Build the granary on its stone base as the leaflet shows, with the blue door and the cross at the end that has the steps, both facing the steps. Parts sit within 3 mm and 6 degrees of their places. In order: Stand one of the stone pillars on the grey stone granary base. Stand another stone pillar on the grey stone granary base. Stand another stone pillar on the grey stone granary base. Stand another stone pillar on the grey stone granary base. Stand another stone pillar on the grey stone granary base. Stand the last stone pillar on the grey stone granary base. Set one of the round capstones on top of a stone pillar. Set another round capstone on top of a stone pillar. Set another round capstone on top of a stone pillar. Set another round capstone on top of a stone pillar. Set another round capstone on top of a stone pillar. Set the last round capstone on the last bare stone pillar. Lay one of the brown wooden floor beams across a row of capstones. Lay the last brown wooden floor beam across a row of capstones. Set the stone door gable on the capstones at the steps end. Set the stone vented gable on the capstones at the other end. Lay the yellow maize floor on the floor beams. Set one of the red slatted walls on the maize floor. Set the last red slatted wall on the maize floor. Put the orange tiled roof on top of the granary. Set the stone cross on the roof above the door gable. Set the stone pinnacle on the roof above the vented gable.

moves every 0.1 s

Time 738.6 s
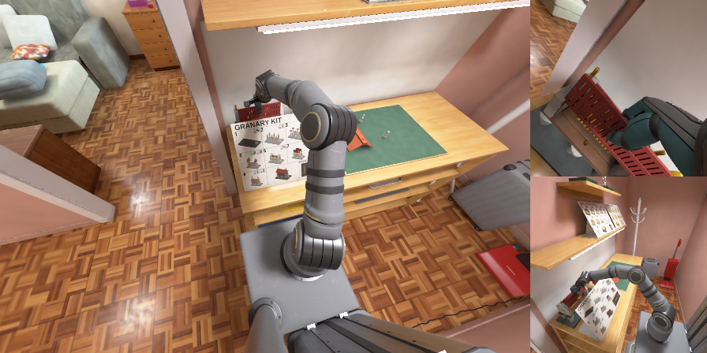C559 R493627412506600502471499596000t513533604i518546605m503546605e531563317 E485558

R501501502499499501500
R502503501499500502500
R503504500499501503500
R504506499499501504500
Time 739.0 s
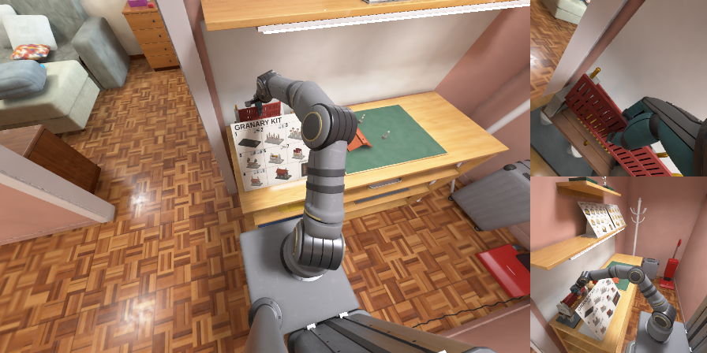C559 R493628413505600501470500595000t513533605i518546605m503546605e532563318 E485558

R504507499
R503506500500501503500
hold
hold
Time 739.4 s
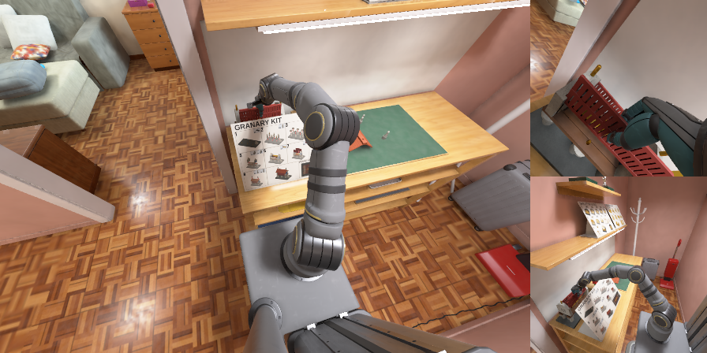C559 R494630413501600501471499596000t513533605i518546605m503546605e533564318 E485558

Rt501513495i500492497
hold
hold
R500491500
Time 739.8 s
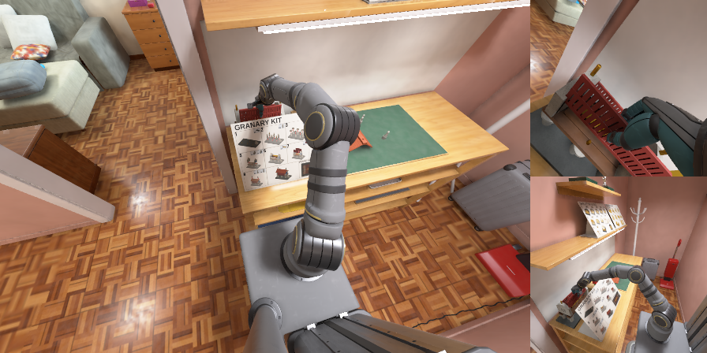C559 R494630413500600501471499596000t513533605i519546605m503546605e533564318 E485558

R501483500
R500476500
R501474499
R500476500
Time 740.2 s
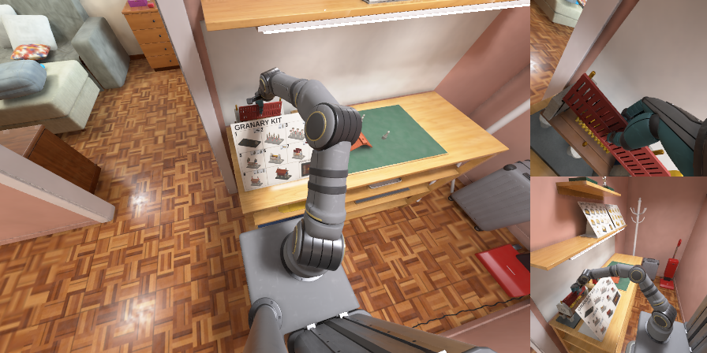C559 R494624413500600501471499596000t513533605i519546605m503546605e533562316 E485558

R501480500
R500489500
R500497500
R500502500
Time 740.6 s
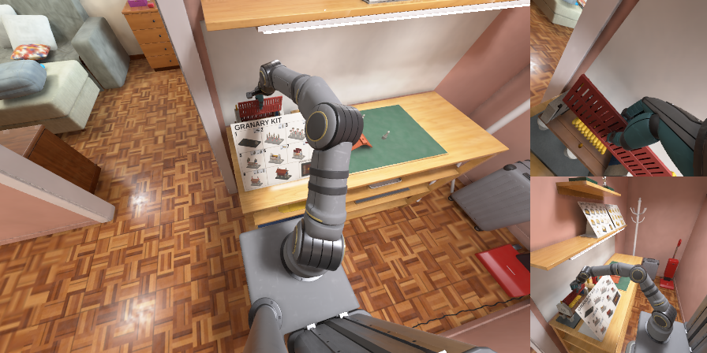C559 R494620413501600501471499596000t513533605i519546605m503546605e533562316 E485558

R500503500
R501503500
hold
hold
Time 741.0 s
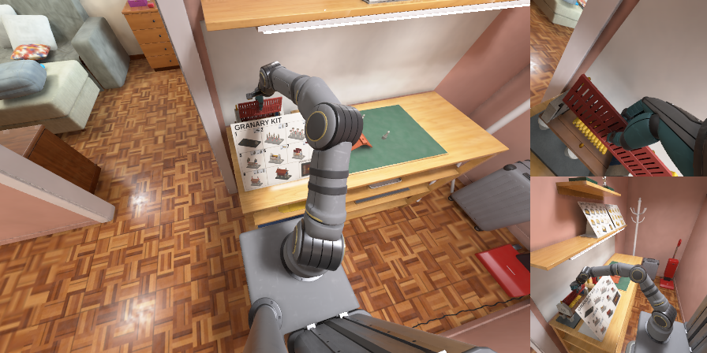C559 R494621412500600501471499596000t513533605i519546605m503546605e533562316 E485558

hold
hold
R500502500499501498500
R500505499498502496500
R500507499498502494500
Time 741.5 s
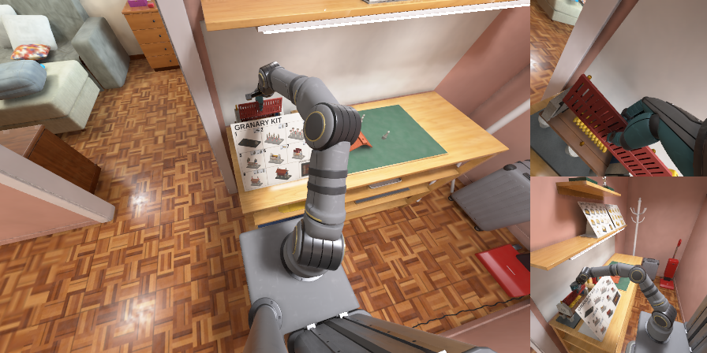C559 R494622412503600500473501596000t513533605i519546605m503546605e532562316 E485558

R500508498498502494500
R500507498e497503503
R500507499499501497500
R500505500500501499500
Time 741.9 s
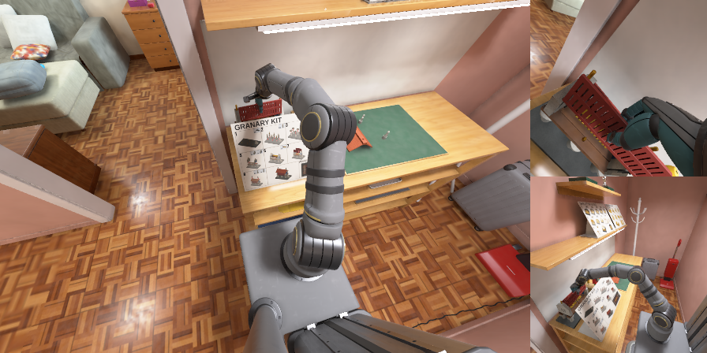C559 R494624412508600498474504597000t513533605i519546605m503546605e531563317 E485558

R500502502500502499500
R500500502500502500500
R500500502500503500500
hold
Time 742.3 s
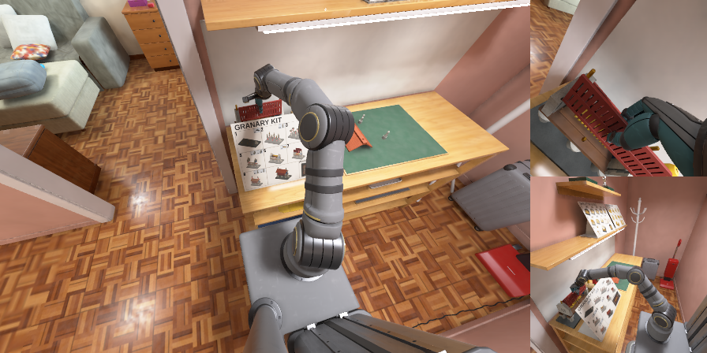C559 R494625412508600498476504597000t513533605i519546605m503546605e530563317 E485558

R500502501500501499500t502513495
R499503500
R498504499500499498500
R498503498
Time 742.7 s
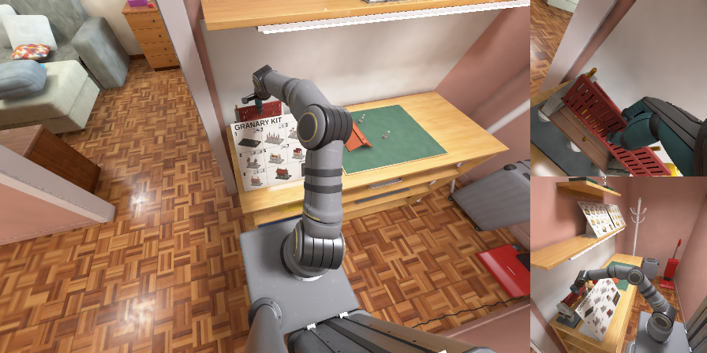C559 R494626412509600498477504597000t513533605i519546605m503546605e529563318 E485558

R498503498501499499500
R499503499500499501500
R500504500500499503500
R501503501
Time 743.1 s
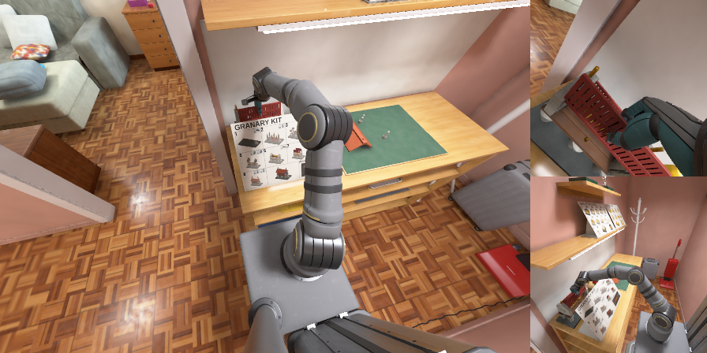C559 R493627412508600498475504597000t513533605i519546605m503546605e529563318 E485558

R501502502500498502500
R500500502500497501500
R500500503500496500500
hold
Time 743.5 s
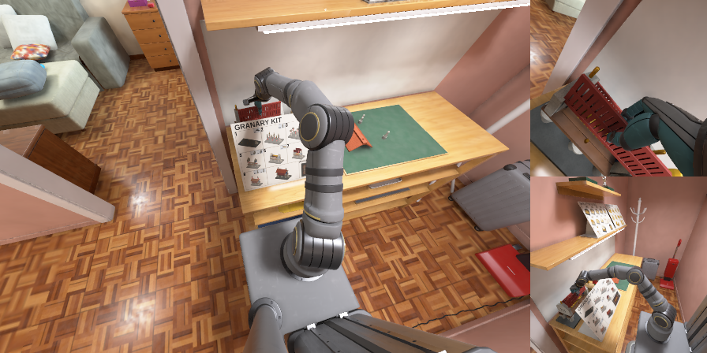C559 R493627413507600499473503596000t513533605i519546605m503546605e530564318 E485558

R501502502499499501500
R502503501499500502500
R503505500499501503500
R503506500499501504500
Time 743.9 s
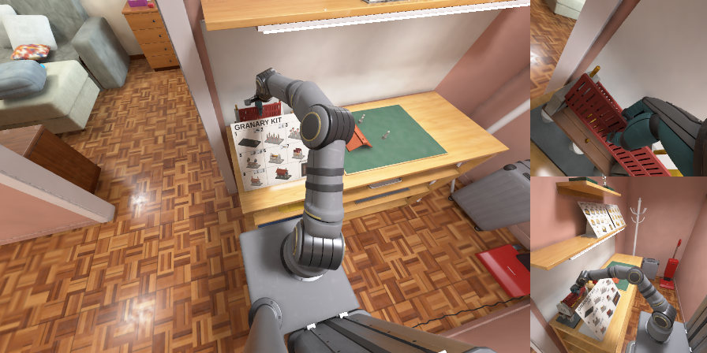C559 R494628413505600498472504596000t513533605i519546605m503546605e531565319 E485558

R503507500499501504500
R502506500
hold
hold
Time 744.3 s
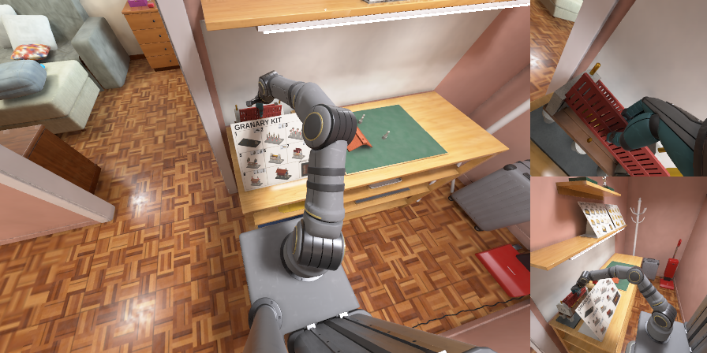C559 R494630413502600497473504596000t513533605i519546605m503546605e533565319 E485558

hold
hold
hold
R500503500498500498500
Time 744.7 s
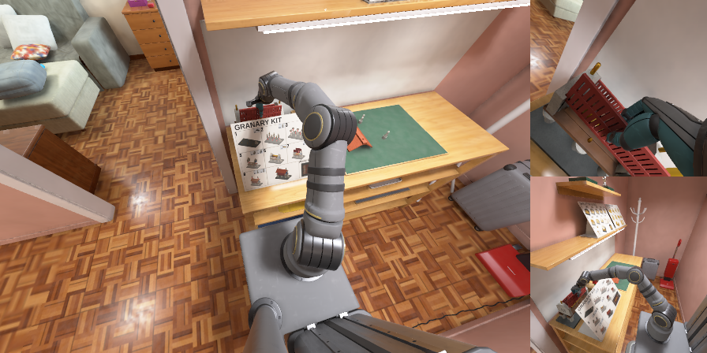C559 R494630413502600497473504596000t513533605i519546605m503546605e533565319 E485558

R499506500496500496500
R499509500494500495500
R500510500493500494500
R500513501491500495500
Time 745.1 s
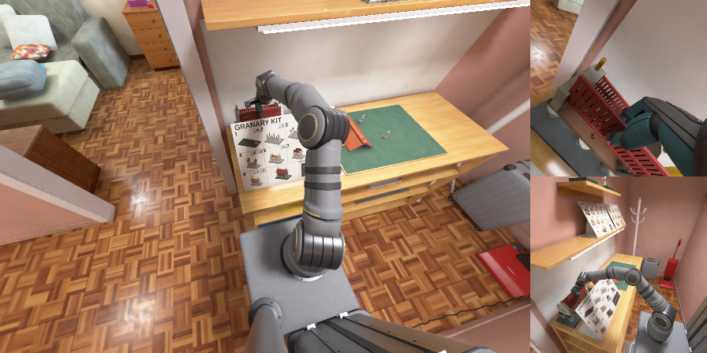C559 R494633412507599491473511596000t513533605i519546605m503546605e531568321 E485558

R500515502489500495500
R500518502487500496500
R500519501488500497500
R500520501491500498500
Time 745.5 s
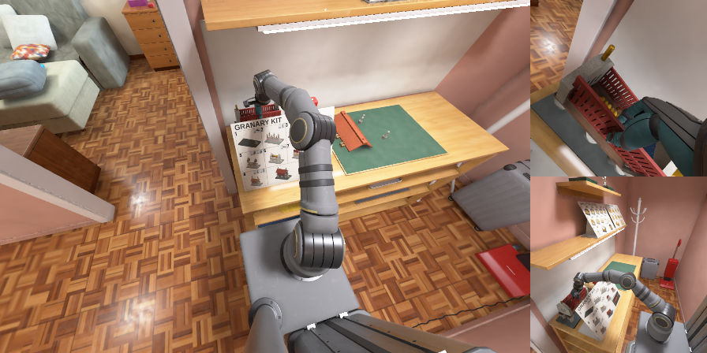C559 R494639413512597478474525593000t514532605i519545605m503545605e527575326 E485558

R500520500
R500519500
R500517500
hold
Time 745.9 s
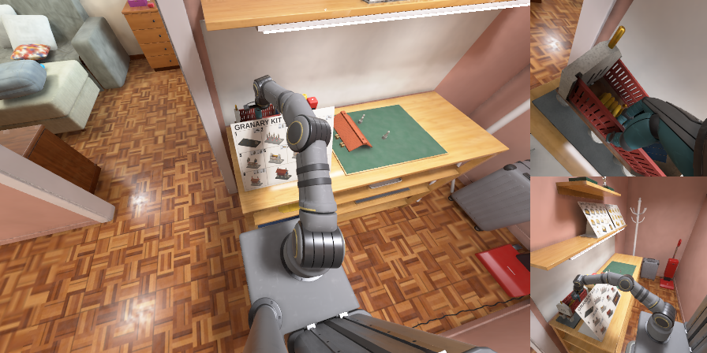C559 R494644413512596475474527593001t514532605i519545605m503545605e526579329 E485558

hold
hold
R501501500
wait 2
Rt500508498i499496499m500498499
Rt499500500i500500501m500499500
Rt500499500i500501500m500501500
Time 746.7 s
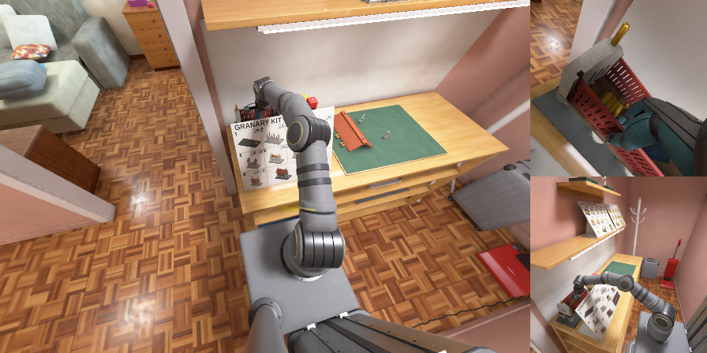C559 R494645413512596475474527593003t513531605i519546606m503545605e526580329 E485558

Rt500499500i500502500m500502500
Rt500498500i500502499m500503500
Rt500498500i500503500m500503500
Rt500492499i500508499m500509500
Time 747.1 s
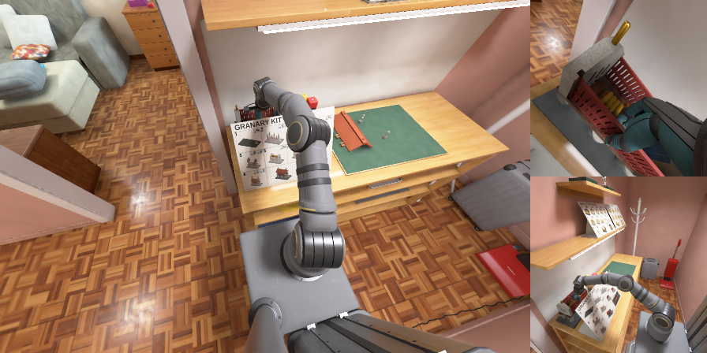C559 R494646413512596475474527593008t513528605i519549605m503549605e526580329 E485558

Rt500488499i500513500m500513500
Rt500488499i499513500m500513500
hold
hold
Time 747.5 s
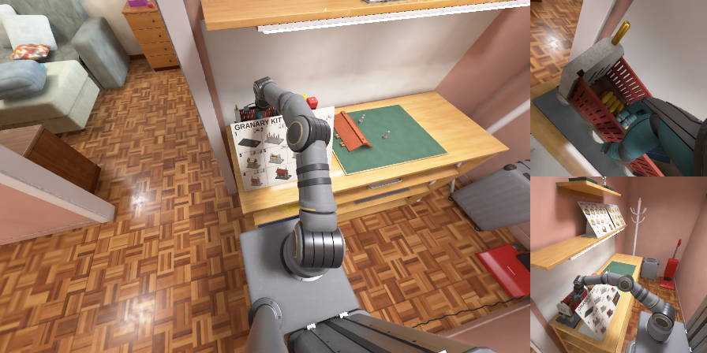C559 R494645413512596475474527593033t513517604i518562605m503561605e526580329 E485558

R500500500
Rm501502501
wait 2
Rm500503501
hold
R500500500
R500494500
R500484500m500503501
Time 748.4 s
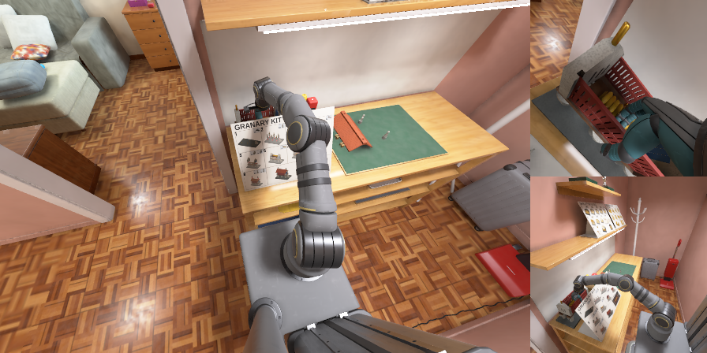C559 R494645413512596475474527593035t513516604i518563605m503563605e526580329 E485558

R501470500
R501456499500501500500m500499499
R502445495501505501500
R503438488501510502500
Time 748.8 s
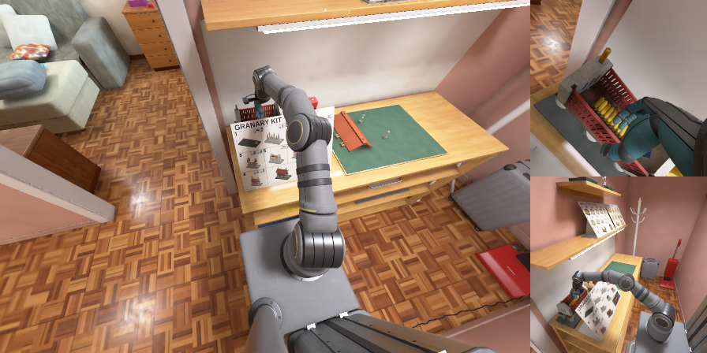C559 R494634412512596475475527593035t513515604i518563605m503564605e526577327 E485558

R504436479502515502500
R506438469503519503500
R508441463503521503500e510453459
R509445458503522503500
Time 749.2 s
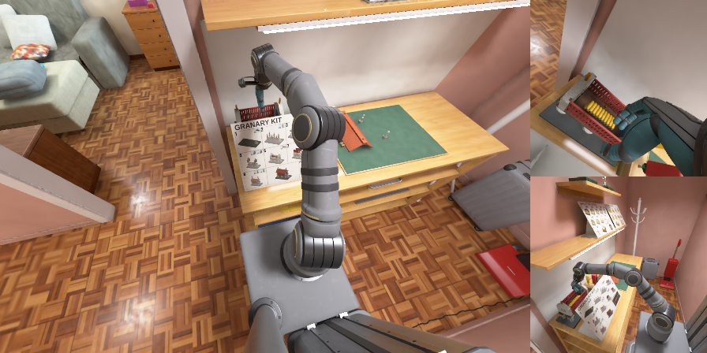C559 R495614404504597477492523597035t513515604i518563605m503563605e528563317 E485558

R508451458502519502500
R506458461502516501500
R505469470501511501500
R503482482
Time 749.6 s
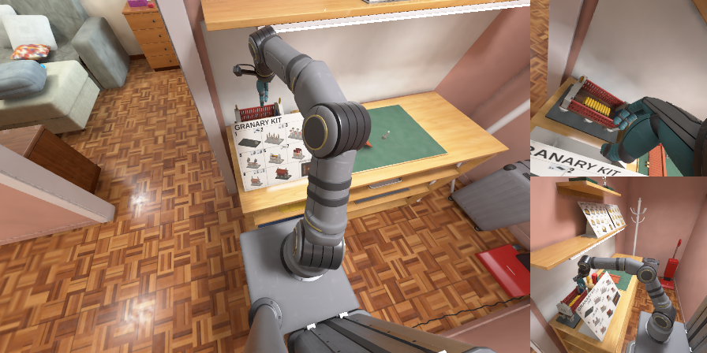C558 R497600392498598480510520597035t513515604i518563605m503563605e529552304 E485558

R502492492
hold
hold
hold
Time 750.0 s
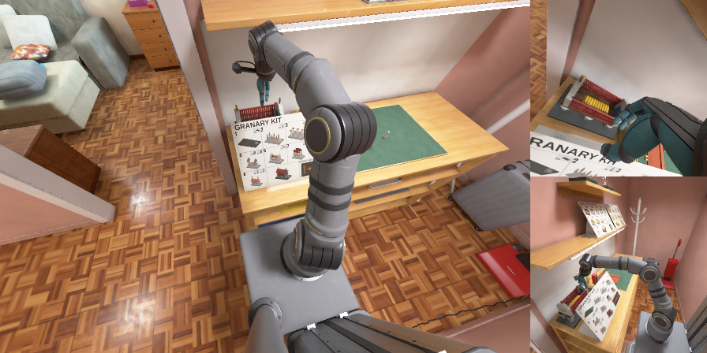C558 R497598390497598480512521597035t513515604i518563605m503563605e529551302 E485558

B500496500
B501486500
B501470500
B501456499
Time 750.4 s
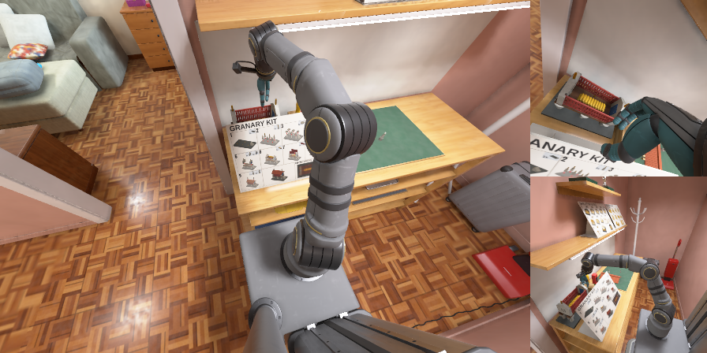C558 R498598390498598479512521597035t513515604i518563605m503563605e528551301 E485558

B502446499
B502442499
B502442500
B502448500
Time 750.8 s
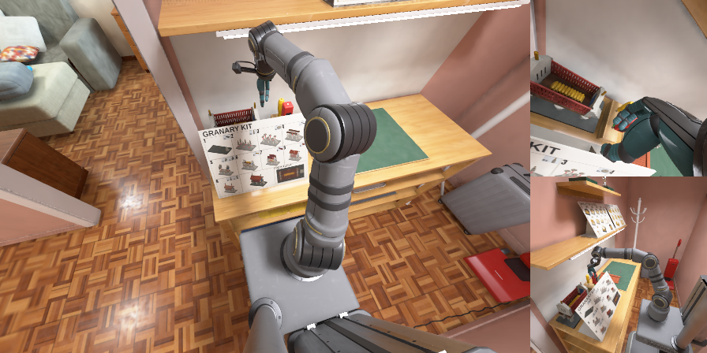C559 R497598390497598479512521597035t513515604i518563605m503563605e529551302 E485558

B502458500
B501473499
hold
hold
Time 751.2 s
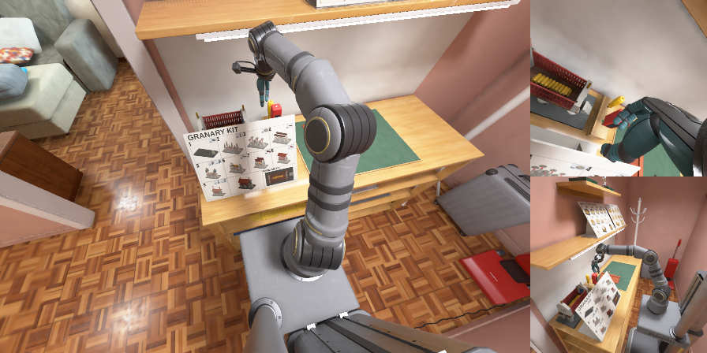C559 R497598390497598479512521597035t513515604i518563605m503563605e528551301 E485558

hold
hold
hold
hold
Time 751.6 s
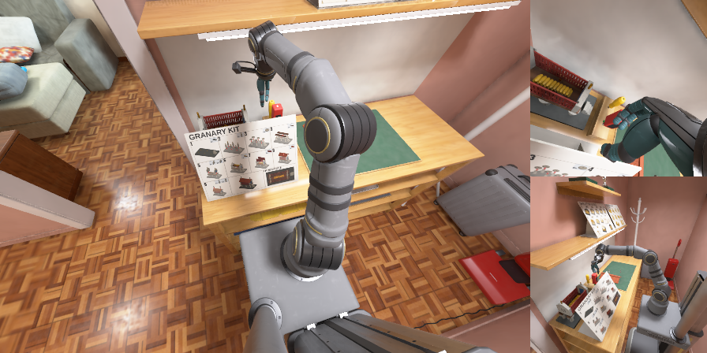C558 R497598390497598479512521597035t513515604i518563605m503563605e529551302 E485558

hold
R515501505501503500500
R531502511501507501500
R549504517502512501500
R560505521503516501500
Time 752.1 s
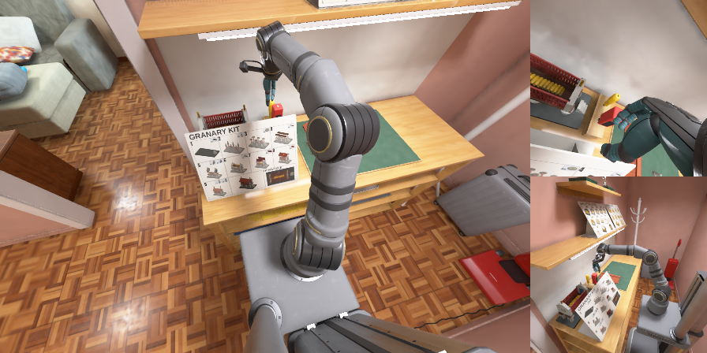C558 R505599393496598481518520596035t513515604i518563605m503563605e531551302 E485558

R567506523504520501500
R569507524505522501500
R569507524505524501500
R568508523505525501500
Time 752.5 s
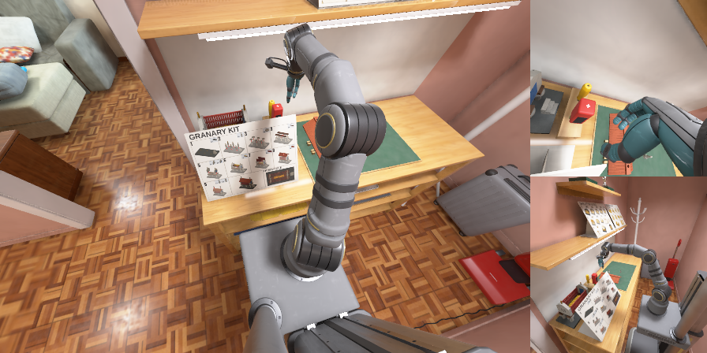C558 R525601400490599487539516591035t513515604i518563605m503563605e534553304 E485558

R566512522505525500500
R562517521505525500500
R558524520506525499500
R555530519506525499500
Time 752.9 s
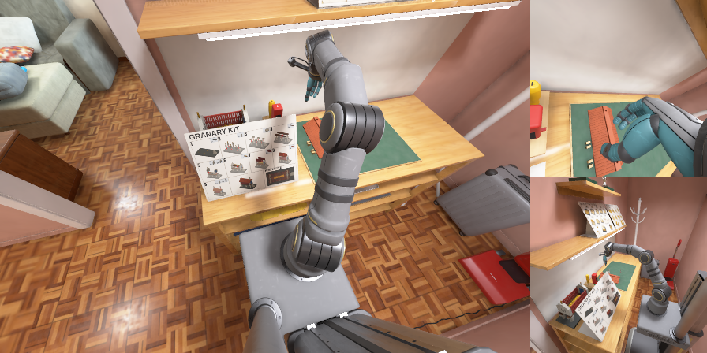C559 R545605407487599495562512577035t513515604i518563605m503563605e537557309 E485558

R551538517506525498500
R547544516505525498500
R542552515505525498500e506524523
R539557514505525498500
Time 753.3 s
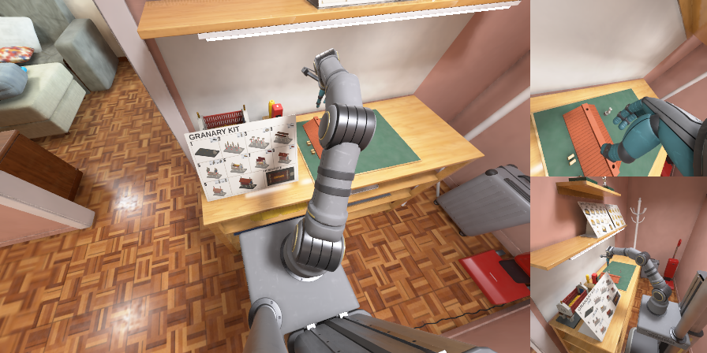C559 R559617412488599503579508561035t513515604i518563605m503563605e539563316 E485558

R536561513505524497500
R533563511505522497500
R527562510504520497500
R521558508503516497500
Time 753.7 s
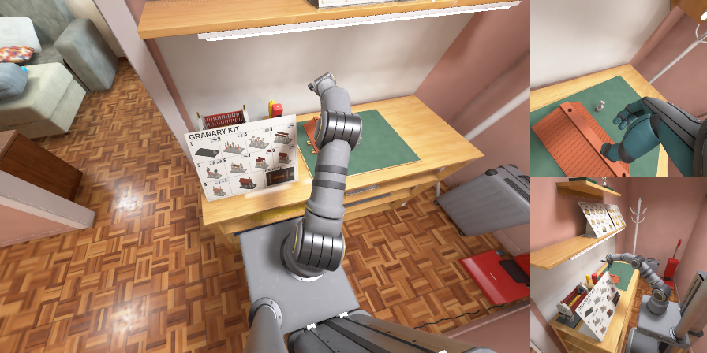C559 R572638417493599511593503536035t513515604i518563605m503563605e540573324 E485558

R514550505502513498500
R508540503502508498500
R503528501501505499500
R502518500
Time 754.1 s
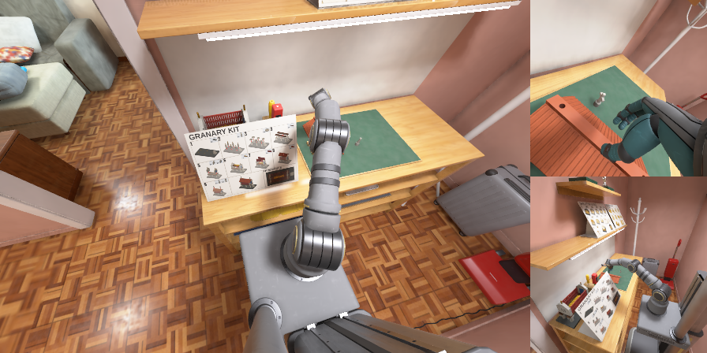C559 R576652419496599513597500525035t513515604i518563605m503563605e540582329 E485558

R500510500
R500505500
R500503500
hold
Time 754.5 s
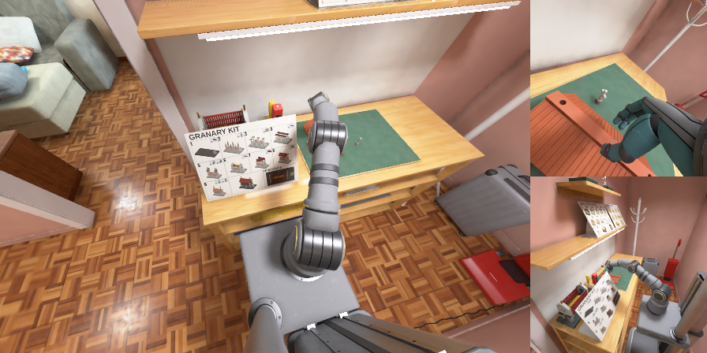C559 R576655419496599513597500524035t513515604i518563605m503563605e539584330 E485558

hold
hold
R500508499
R501516498
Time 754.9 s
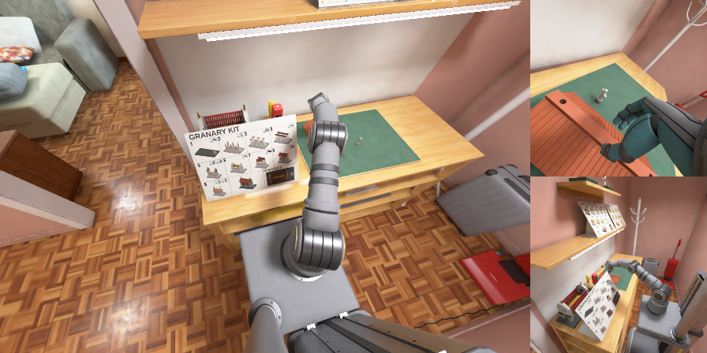C559 R576656419496599513597500524035t513515604i518563605m503563605e539584330 E485558

R501521498
R501520498
R500514499
hold
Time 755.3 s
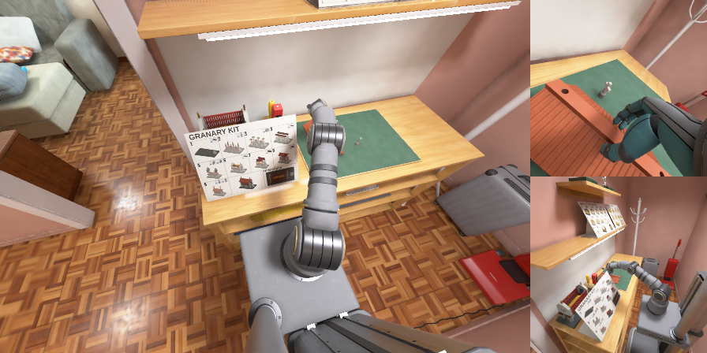C559 R576662418496599513597500524035t513515604i518563605m503563605e539587331 E485558

hold
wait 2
Rt500505500i500495500m500496500
hold
Ri500495500m500496500
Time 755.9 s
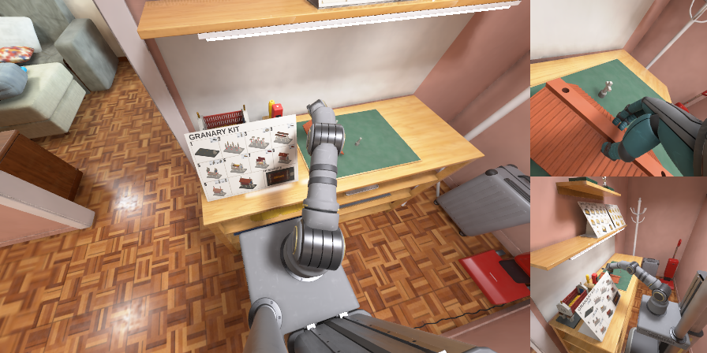C559 R576663418496599513597500524029t513518604i518559605m503561605e539587331 E485558

Rt500504500i500495500m500496500
Ri500495500m500496500
Rt500503500i500495500m500496500
Rt500503500m500501500
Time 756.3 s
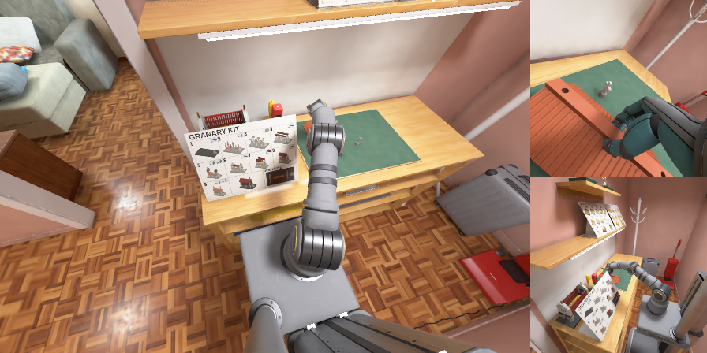C559 R576663418496599513597500524022t513522604i518555606m504558605e539587331 E485558

Rt500504500i500500499
Rt500504499i500496499m500498500
Rt500507498i500493498m500496499
R500494500t500507498i500491498
R500483500t500509498i499491498m500495499
R499468499501499500500t501510497
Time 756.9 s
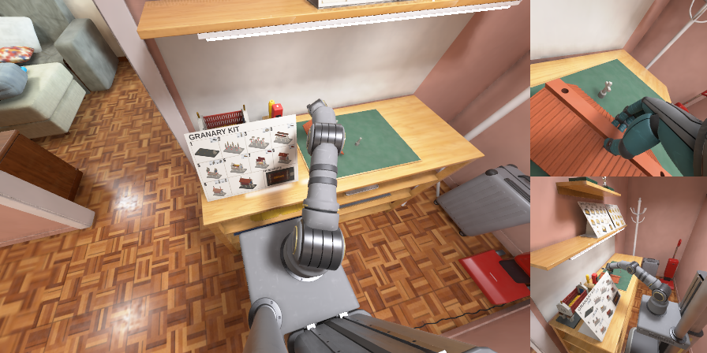C559 R576662418496599513597500524019t513523604i518554605m504556605e539586331 E485558

R498452497501497500500t501512497i499490497m500497499
R496444493500494499500i500494498m500497499e503463482
R494439491500491499500t500505499i500496499
R494446491500491499500t499495503i501502502m500498501
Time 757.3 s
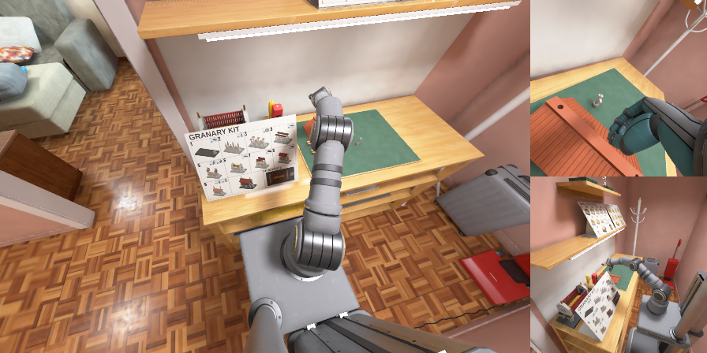C559 R575646417496599514596500529001t514534602i517544603m504552604e539576326 E485558

R496464493t499496503i500502502
Rt499498503i500500502m500498502
Rt500502501i500497501m500496501
Rt500505500i500495500m500495500
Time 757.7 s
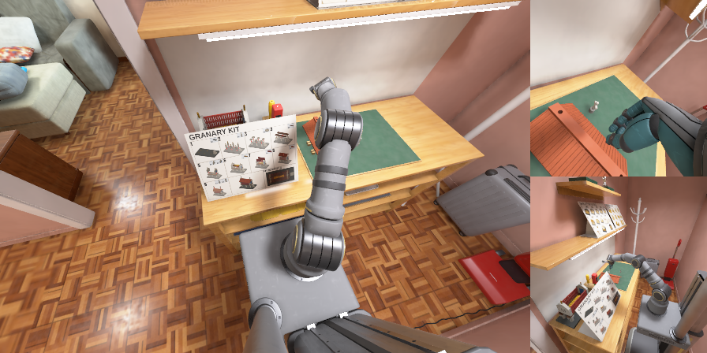C559 R574637415496599514594499534004t513531605i517546606m504549606e540570322 E485558

Rt500506500m500494500
R500502501t500496500i500506500m500502500
R502511504498502500500t500490500i500512501m500509500
R503522507497504499500t500484499i501517499m500512499
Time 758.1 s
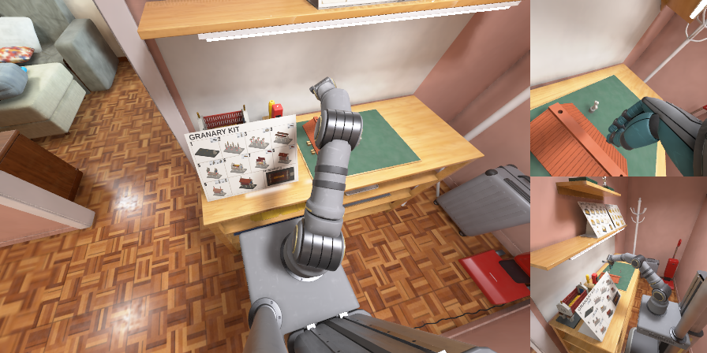C558 R574638415496599513594499533005t513531605i518548606m504549605e540571323 E485558

R504532510494506499500t500485500i500515500m500515500
R504537511493507498500i500510499
R503536508494507499500
R501531504496505499500m500502500
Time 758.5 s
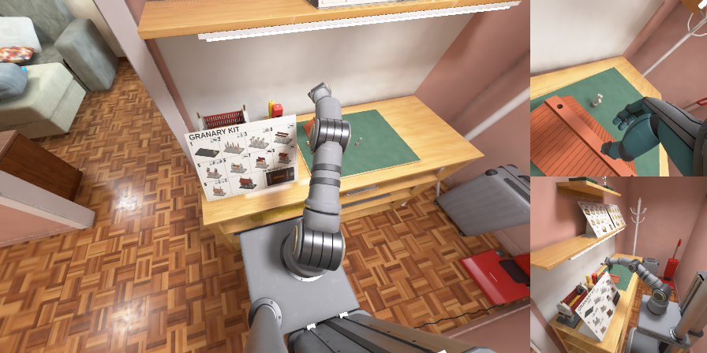C559 R575648418498600507596500527033t513517605i518562605m503563605e540583330 E485558

R500523501
R500515500
R500509500
hold
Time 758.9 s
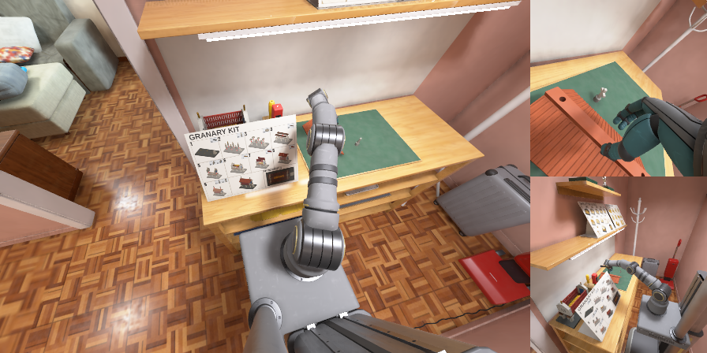C559 R575654418499600505597500525035t513516605i518563605m503563605e539588332 E485558

R500502500
hold
hold
hold
R501509500
